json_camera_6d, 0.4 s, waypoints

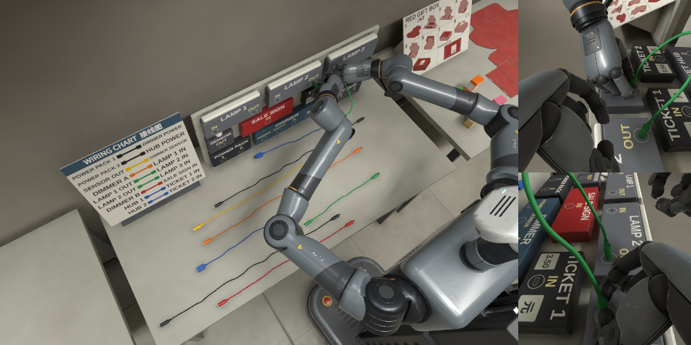R 280 -353 1300, -44 -30 85, -89 26 -37, 0, tips 17 34 108, 25 56 110, 6 45 63, -14 43 56. L 201 -282 1188, -38 -33 87, -76 65 -8, 9, tips 17 -29 107, 25 -64 109, 6 -44 75, -13 -40 67. Base. Camera 1279, 0 -43 -90
{"right": {"position": [0.280, -0.353, 1.300], "rotation": [0.108, 0.920, 0.377, -0.893, 0.256, -0.370], "gripper": 0.000, "thumb": [0.017, 0.034, 0.108], "index": [0.025, 0.056, 0.110], "middle": [0.006, 0.045, 0.063], "ring": [-0.014, 0.043, 0.056]}, "left": {"position": [0.201, -0.282, 1.188], "rotation": [0.535, 0.686, 0.493, -0.756, 0.649, -0.083], "gripper": 0.009, "thumb": [0.017, -0.029, 0.107], "index": [0.025, -0.064, 0.109], "middle": [0.006, -0.044, 0.075], "ring": [-0.013, -0.040, 0.067]}, "base": [0.000, 0.000, 0.000]}

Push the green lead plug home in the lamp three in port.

{"right": {"position": [0.278, -0.359, 1.301], "rotation": [0.104, 0.919, 0.381, -0.894, 0.255, -0.370], "gripper": 0.000, "thumb": [0.022, 0.059, 0.093], "index": [0.023, 0.033, 0.091], "middle": [0.006, 0.045, 0.064], "ring": [-0.014, 0.043, 0.056]}, "left": {"position": [0.201, -0.283, 1.190], "rotation": [0.536, 0.687, 0.491, -0.756, 0.650, -0.084], "gripper": 0.009, "thumb": [0.017, -0.028, 0.107], "index": [0.026, -0.064, 0.109], "middle": [0.006, -0.044, 0.075], "ring": [-0.013, -0.040, 0.066]}, "base": [0.000, 0.000, 0.001]}
